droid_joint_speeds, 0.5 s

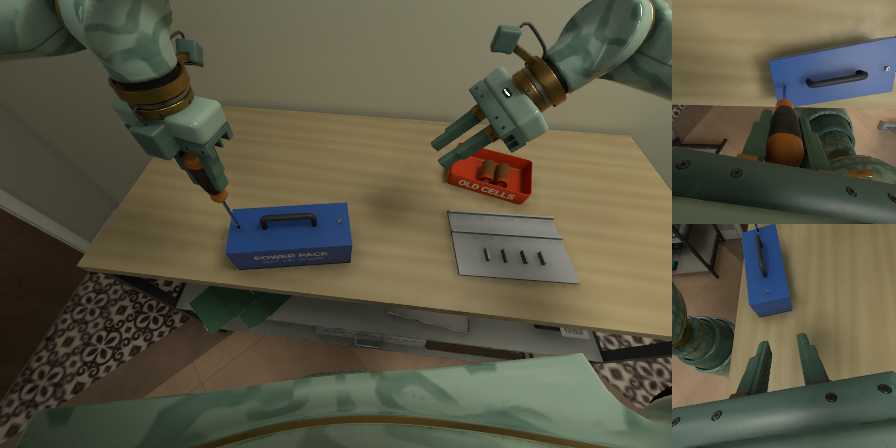R joints 93 67 -83 108 -81 79 -77, 454 -211 228, 0 66 -76, 100 0 0, 30. L joints 112 41 -95 116 -114 110 14, 421 158 236, 0 2 -100, -41 -91 -1, 29. Torso joints 320. Base. Camera 141 -6 522, 54 -5 -84, -9 -100 0

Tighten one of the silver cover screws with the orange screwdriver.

[0.00, 0.00, 0.00, 0.00, 0.00, 0.00, 0.00, 0.72, 0.16, -0.01, -0.19, -0.02, 0.16, -0.18, -2.12, 1.00, 0.000, 0.000, 0.000, 0.000]
